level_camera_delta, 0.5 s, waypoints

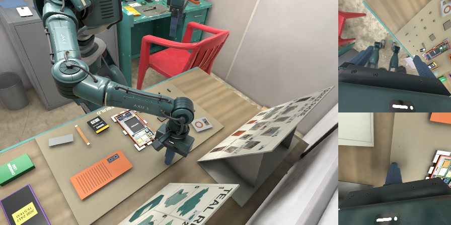R 70 592 348, -6 99 -15, -88 2 48, 0. L 69 340 795, 0 100 0, -25 0 -97, 110. Base. Camera 614, 9 72 69, 99 -12 0

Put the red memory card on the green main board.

R492505494500451501500 L500500499 B500500500
